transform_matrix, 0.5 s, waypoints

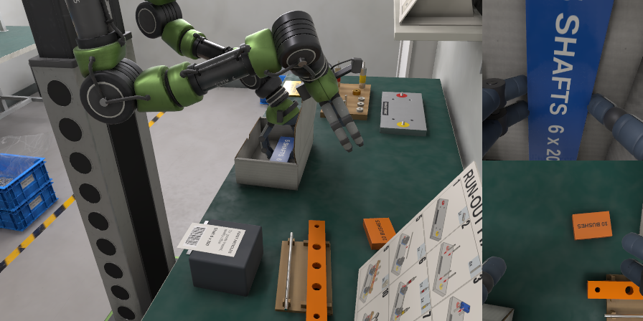R 515 -61 1017, 47 6 -88, 26 -96 7, 94, tips 0 -56 146, 12 55 146, -12 55 147. L 332 141 831, 0 -12 -99, 100 1 0, 45, tips 0 28 145, 12 -34 146, -12 -34 146. Base. Camera 573 -850 1417, -30 81 -51, 95 31 -7
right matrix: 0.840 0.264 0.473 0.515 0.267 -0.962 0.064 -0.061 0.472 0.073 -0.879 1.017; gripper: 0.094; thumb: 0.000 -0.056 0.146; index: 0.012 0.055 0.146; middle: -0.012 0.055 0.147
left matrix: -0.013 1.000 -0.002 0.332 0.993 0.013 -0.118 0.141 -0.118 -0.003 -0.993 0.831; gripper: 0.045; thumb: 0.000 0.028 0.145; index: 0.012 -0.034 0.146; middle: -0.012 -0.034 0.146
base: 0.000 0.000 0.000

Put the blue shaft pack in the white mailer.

right matrix: 0.840 0.264 0.473 0.515 0.267 -0.962 0.064 -0.061 0.472 0.073 -0.879 1.018; gripper: 0.095; index: 0.012 0.056 0.146; middle: -0.012 0.056 0.146
left matrix: -0.013 1.000 0.000 0.332 0.993 0.013 -0.118 0.141 -0.118 -0.001 -0.993 0.822; gripper: 0.046; thumb: 0.000 0.030 0.145; index: 0.012 -0.035 0.146; middle: -0.012 -0.035 0.146
